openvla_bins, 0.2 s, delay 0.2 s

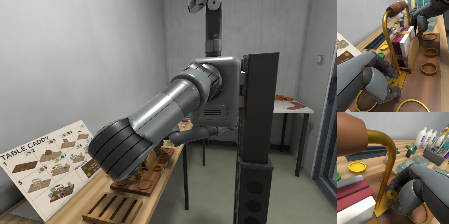R -80 231 1027, -29 93 23, -27 -31 91, 19, tips 11 31 122, 25 66 125, 6 67 125, -14 42 56. L -149 295 820, 35 82 45, 43 28 -86, 18, tips 18 -29 123, 25 -63 125, 6 -65 124, -14 -42 57. Base. Camera 545, -6 -96 -27

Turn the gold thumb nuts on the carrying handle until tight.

128 128 128 128 128 128 75 128 125 128 128 131 128 128 131 128 128 128 128 128 128 128 128 128 128 77 127 132 128 128 124 128 128 125 128 128 128 128 128 128 128
